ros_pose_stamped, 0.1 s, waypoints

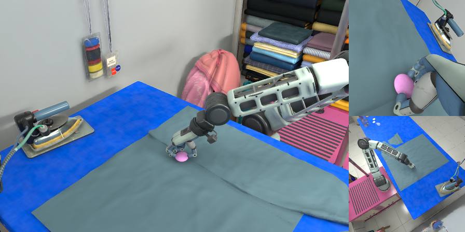R 686 -156 8, 0 0 -100, 61 -79 1, 23, tips 14 15 91, 14 63 92, 5 38 54, -9 35 48, -18 35 44. Camera 1342 361 742, -63 -53 -56, -64 77 0
pose: {position: {x: 0.6862, y: -0.1561, z: 0.0077}, orientation: {x: 0.947, y: 0.323, z: 0.001, w: 0.003}}
gripper: {position: 0.0229}
thumb: {thumb_x: 0.0137, thumb_y: 0.0147, thumb_z: 0.0910}
index: {index_x: 0.0138, index_y: 0.0629, index_z: 0.0917}
middle: {middle_x: 0.0051, middle_y: 0.0376, middle_z: 0.0542}
ring: {ring_x: -0.0087, ring_y: 0.0351, ring_z: 0.0480}
little: {little_x: -0.0182, little_y: 0.0351, little_z: 0.0436}

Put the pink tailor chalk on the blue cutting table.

pose: {position: {x: 0.6867, y: -0.1558, z: 0.0038}, orientation: {x: 0.948, y: 0.317, z: 0.003, w: 0.002}}
gripper: {position: 0.0077}
thumb: {thumb_x: 0.0139, thumb_y: 0.0184, thumb_z: 0.0893}
index: {index_x: 0.0139, index_y: 0.0585, index_z: 0.0902}
middle: {middle_x: 0.0052, middle_y: 0.0377, middle_z: 0.0543}
ring: {ring_x: -0.0079, ring_y: 0.0344, ring_z: 0.0485}
little: {little_x: -0.0176, little_y: 0.0341, little_z: 0.0445}
